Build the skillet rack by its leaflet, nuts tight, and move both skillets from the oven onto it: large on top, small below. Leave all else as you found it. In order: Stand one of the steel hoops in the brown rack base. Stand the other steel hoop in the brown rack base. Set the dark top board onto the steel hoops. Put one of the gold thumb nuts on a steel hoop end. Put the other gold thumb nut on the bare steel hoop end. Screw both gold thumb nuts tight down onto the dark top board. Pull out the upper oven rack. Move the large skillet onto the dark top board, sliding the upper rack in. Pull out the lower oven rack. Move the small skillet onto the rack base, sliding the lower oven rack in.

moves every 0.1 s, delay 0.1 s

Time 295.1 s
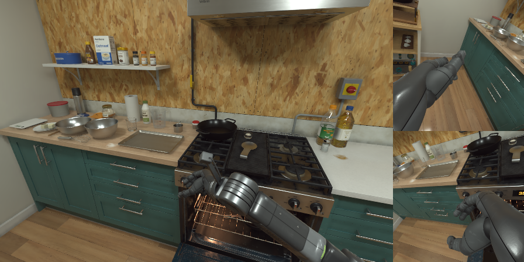C522 R492596369423559522529502596039t514520624i523574625m507574625r490540566l479539560e585609311 L391592313524560576595501469000t565404580i523419605m505416611r487421606l468432591e392617211 E472522

B504492491
B509478476
B515463460
B518453449
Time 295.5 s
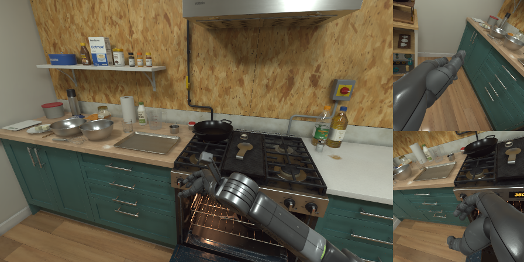C522 R493595370423560523529502596039t514520624i523574625m507574625r490540566l479539560e591609314 L391592314524559577595500469000t565404580i523419605m505416611r487421606l468432591e396617218 E472522

B520449446
B519452448
B515462459
B509476473
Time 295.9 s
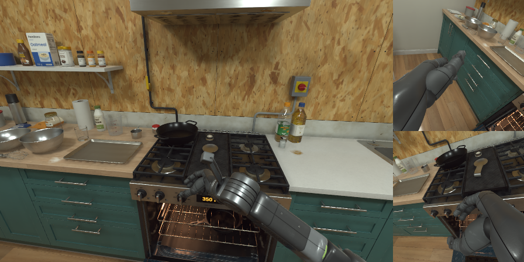C522 R491597369422559522529503596039t514520624i523574625m507574625r490540566l479539560e583609308 L390592312524561576595501469000t565404580i523419605m505416611r487421606l468432591e390617208 E472522

hold
hold
hold
hold
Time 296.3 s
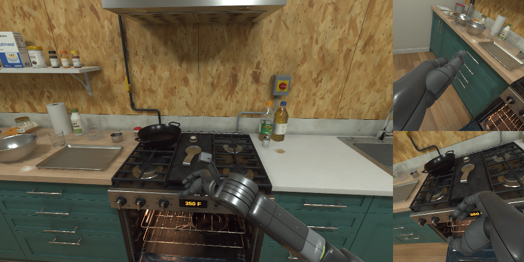C522 R491595369423559522529502596039t514520624i523574625m507574625r490540566l479539560e584609311 L390592312524560576595501470000t565404580i523419605m505416611r487421606l468432591e391617210 E472522

hold
hold
hold
hold
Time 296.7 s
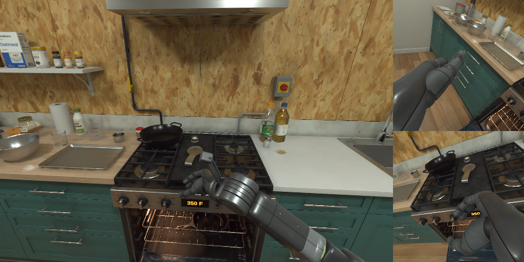C522 R492596369423559522529503596039t514520624i523574625m507574625r490540566l479539560e584609310 L390592313524560576595501469000t565404580i523419605m505416611r487421606l468432591e392617211 E472522

hold
hold
hold
R500501500 L500500500
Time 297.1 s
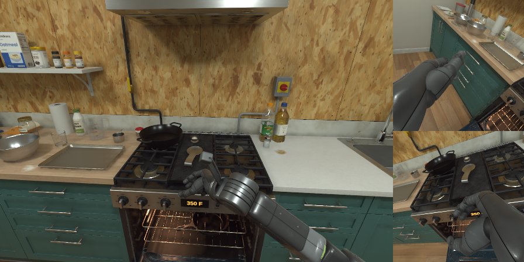C522 R492596370423559522529502596039t514520624i523574625m507574625r490540566l479539560e585609311 L391592313524560576595501469000t565404580i523419605m505416611r487421606l468432591e392617211 E472522

R500503500e497508498 L501503500e503507502
R500507499e494516498 L500508499e506514504
R500512499e493522498 L500512499e506519506
R500515500e493524498 L500514500e505521506
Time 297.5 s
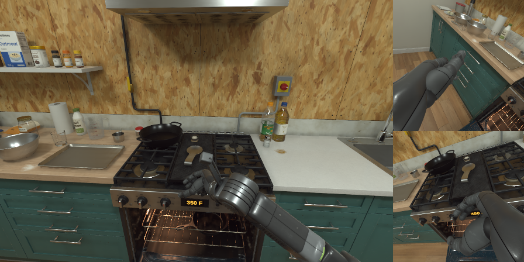C522 R492596369423559522529503596039t514520624i523574625m507574625r490540566l479539560e583611310 L391592313524560576595501469000t565404580i523419605m505416611r487421606l468432591e394619212 E472522

R500518500e493526498 L500517500e505524506
R500521500e494529498 L500522500e506527504
R500525500e494531497 L500526500e506529502
R500527499e495532496 L500527500e506530502
